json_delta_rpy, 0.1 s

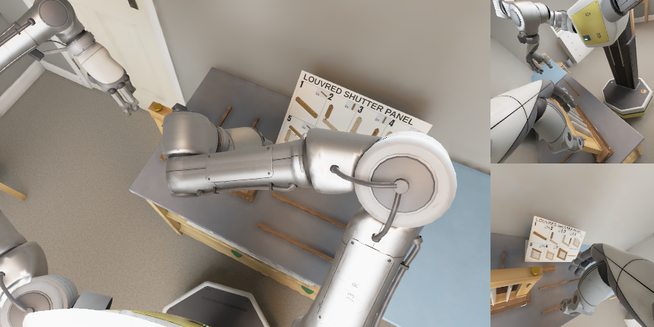R 501 -31 405, 0 0 -100, 59 -80 0, 59, tips 12 14 134, 26 88 136, 7 88 135, -11 43 71. L 577 321 403, 0 0 -100, 39 92 0, 59, tips 12 -13 134, 26 -88 135, 7 -89 135, -11 -43 72. Base. Camera 184 -133 1100, 40 12 -91, 26 -97 -2

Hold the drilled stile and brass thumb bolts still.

{"right": {"position": {"x": -0.7, "y": 0.1, "z": 0.3}}, "left": {"position": {"x": -0.7, "y": 0.1, "z": 0.3}}}
